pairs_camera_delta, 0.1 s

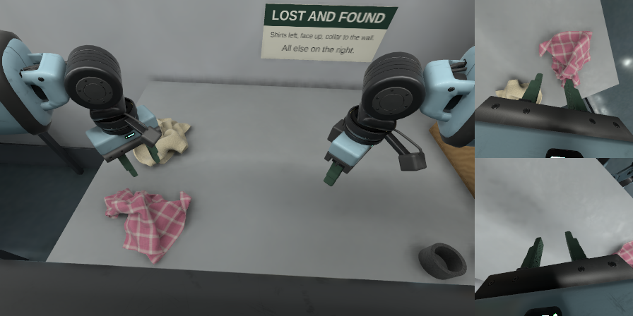R 212 30 465, 0 62 79, -73 54 -42, 44. L -206 13 483, 1 62 78, -73 53 -42, 44. Base. Head 3 52. Camera 587, 0 -62 -78

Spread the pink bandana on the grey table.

R: position x=+1 y=+0 z=+0 | L: position x=+0 y=+0 z=+0 | base forward=+1 left=+26 turn_left=+0.0
